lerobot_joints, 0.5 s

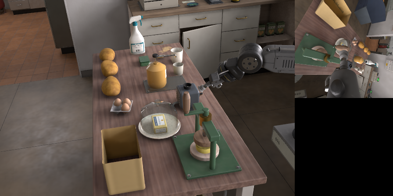R joints 88 -42 70 110 36 39 103, 543 10 362, 66 -36 -66, 49 -45 74, 40. Torso joints 513. Camera 808 885 908, -8 -84 -53, -99 14 -8
{"j1.pos": 88.5, "j2.pos": -42.3, "j3.pos": 69.9, "j4.pos": 109.7, "j5.pos": 36.4, "j6.pos": 39.3, "j7.pos": 102.7, "grip.pos": 100, "t1.pos": 512.9}

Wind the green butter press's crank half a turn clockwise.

{"done": true}
